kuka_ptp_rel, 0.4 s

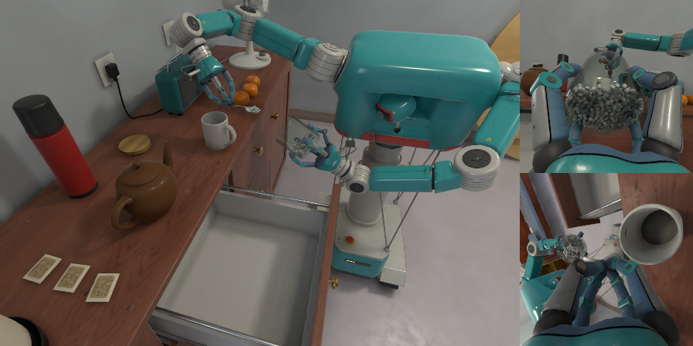R joints 102 130 -90 99 -38 90 -36, 313 -521 368, 21 57 -79, -83 -33 -45, 1, tips 0 -6 122, 9 0 125, 0 8 124, -8 0 123. L joints 80 -4 -95 72 -101 -52 -50, 326 -292 274, 0 -86 52, -66 39 65, 81, tips 0 47 123, 50 0 123, 0 -48 123, -46 0 123. Torso joints 251. Camera 1022 -207 770, -71 -22 -67, -28 96 -2

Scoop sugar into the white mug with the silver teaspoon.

R: PTP_REL {A1 0.27, A2 2.37, A3 -3.04, A4 -8.30, A5 -1.69, A6 0.20, A7 -0.09}
R: GRIP(0.0)
L: PTP_REL {A1 -0.13, A2 -0.09, A3 -0.15, A4 -0.24, A5 -0.12, A6 -0.18, A7 0.17}
L: GRIP(66.5)
SET_torso({t1 1.2})
